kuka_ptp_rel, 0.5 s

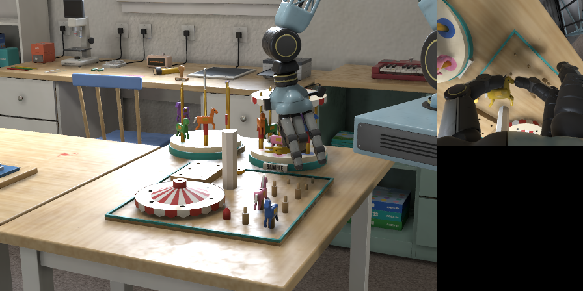R joints 19 31 37 137 -46 33 -93, 459 75 95, -8 -12 -99, -87 49 2, 18, tips 0 -23 158, 30 101 174, 0 18 160, -30 100 174. Torso joints 481. Base. Camera -646 1410 575, 70 -67 -26, -70 -72 -1

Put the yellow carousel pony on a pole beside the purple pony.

PTP_REL {A1 -3.89, A2 -0.36, A3 -2.14, A4 -5.03, A5 15.25, A6 12.87, A7 20.85}
GRIP(3.1)
